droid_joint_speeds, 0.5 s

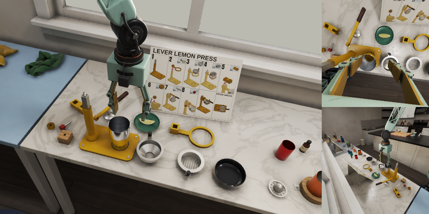R joints 51 42 112 0 26 -52, 477 -556 195, 0 0 -100, 1 -100 0, 100. Torso joints 255. Base. Camera -138 -768 879, 70 11 -71, 23 -97 8

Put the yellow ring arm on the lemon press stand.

[0.01, 0.15, -0.39, -0.02, 0.25, 1.23, 0.43, 0.000, 0.000, 0.000, 0.000]
